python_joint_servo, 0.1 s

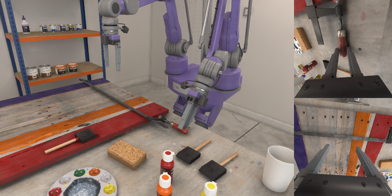R joints -11 17 95 -2 82 11, 488 -76 192, 0 0 -100, 0 100 0, 80. L joints 19 14 146 15 53 66, 418 292 23, 52 0 -85, -85 0 -52, 23. Torso joints 274. Camera 978 706 434, -61 -68 -40, -75 66 2
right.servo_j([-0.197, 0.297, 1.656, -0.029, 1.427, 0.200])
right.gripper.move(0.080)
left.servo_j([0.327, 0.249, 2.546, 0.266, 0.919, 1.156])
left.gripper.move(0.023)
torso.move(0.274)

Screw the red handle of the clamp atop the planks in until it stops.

left.servo_j([0.326, 0.248, 2.542, 0.258, 0.922, 1.159])
left.gripper.move(0.014)
